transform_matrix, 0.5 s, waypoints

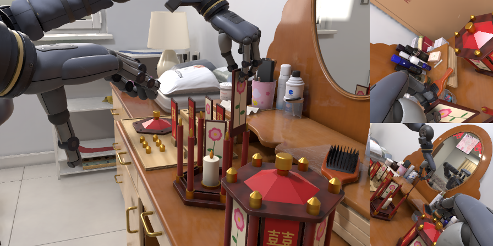R 401 -330 322, 34 37 -86, 58 64 50, 96, tips 15 -12 123, 21 106 124, 4 106 125, -13 107 122, -28 104 102. L 642 7 311, 16 12 -98, -71 70 -4, 1, tips 15 -38 124, 24 -54 125, 6 -55 125, -10 -43 56, -22 -42 51. Base. Camera 464 -749 462, 7 94 -32, 100 -7 1
right matrix: -0.743 0.579 0.335 0.401 0.669 0.642 0.374 -0.330 0.002 0.502 -0.865 0.322; gripper: 0.096; thumb: 0.015 -0.012 0.123; index: 0.021 0.106 0.124; middle: 0.004 0.106 0.125; ring: -0.013 0.107 0.122; little: -0.028 0.104 0.102
left matrix: -0.685 -0.710 0.165 0.642 -0.701 0.704 0.116 0.007 -0.198 -0.036 -0.979 0.311; gripper: 0.001; thumb: 0.015 -0.038 0.124; index: 0.024 -0.054 0.125; middle: 0.006 -0.055 0.125; ring: -0.010 -0.043 0.056; little: -0.022 -0.042 0.051
base: 0.000 0.000 0.000

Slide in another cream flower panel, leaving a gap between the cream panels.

left matrix: -0.684 -0.711 0.166 0.642 -0.702 0.702 0.115 0.007 -0.198 -0.038 -0.979 0.208; gripper: 0.000; thumb: 0.017 -0.053 0.118; index: 0.022 -0.047 0.122; middle: 0.006 -0.048 0.121; ring: -0.010 -0.043 0.055; little: -0.021 -0.041 0.052
